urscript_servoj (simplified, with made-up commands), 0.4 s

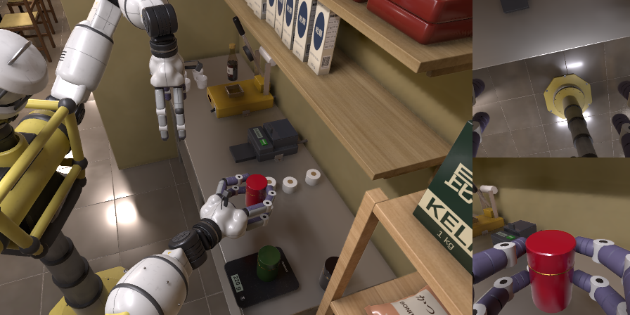R joints 109 31 -117 110 -23 -16 -143, 785 107 229, 49 85 -20, 86 -50 0, 63, tips 29 -44 234, 29 44 233, -29 45 234, -29 -45 234. L joints -24 134 57 115 -44 92 -22, 472 322 370, 0 0 -100, 20 -98 1, 202, tips 29 117 235, 29 -117 235, -29 -117 235, -29 117 235. Torso joints 554. Camera 801 -651 1123, -8 71 -70, 99 11 0
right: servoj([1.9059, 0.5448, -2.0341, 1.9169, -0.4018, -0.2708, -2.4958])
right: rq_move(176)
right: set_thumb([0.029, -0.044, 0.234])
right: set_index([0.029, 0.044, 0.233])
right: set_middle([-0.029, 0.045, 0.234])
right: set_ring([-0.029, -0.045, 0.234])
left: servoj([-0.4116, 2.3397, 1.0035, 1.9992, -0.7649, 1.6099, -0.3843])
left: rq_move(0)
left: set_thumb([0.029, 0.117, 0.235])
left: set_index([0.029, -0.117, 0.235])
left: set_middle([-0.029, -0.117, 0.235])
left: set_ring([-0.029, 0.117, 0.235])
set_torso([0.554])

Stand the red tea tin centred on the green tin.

right: servoj([1.8551, 0.7327, -1.9449, 1.8962, -0.4251, -0.0734, -2.5607])
right: rq_move(194)
right: set_thumb([0.029, -0.018, 0.226])
right: set_index([0.029, 0.005, 0.221])
right: set_middle([-0.029, 0.005, 0.221])
right: set_ring([-0.029, -0.005, 0.221])
left: servoj([-0.4121, 2.3440, 1.0034, 1.9969, -0.7643, 1.6128, -0.3843])
